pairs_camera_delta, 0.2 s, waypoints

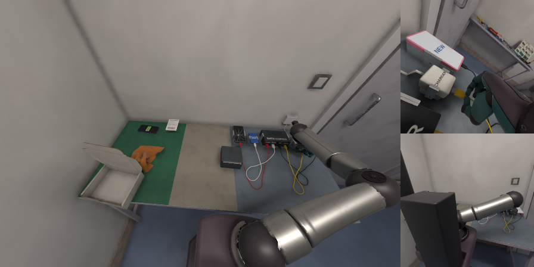R 626 122 832, 4 66 75, 99 9 -13, 0, tips 17 37 106, 19 52 107, 6 43 71, -10 41 63, -21 39 57. Base. Camera 728, 0 -68 -73

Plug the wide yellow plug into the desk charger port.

position x=+2 y=-6 z=+6 thumb thumb_x=+0 thumb_y=+3 thumb_z=-2 index index_x=+1 index_y=-4 index_z=-2 middle middle_x=+0 middle_y=+0 middle_z=+0 ring ring_x=+0 ring_y=-1 ring_z=+1 little little_x=+0 little_y=+0 little_z=+0 | base forward=+0 left=+0 turn_left=+0.0
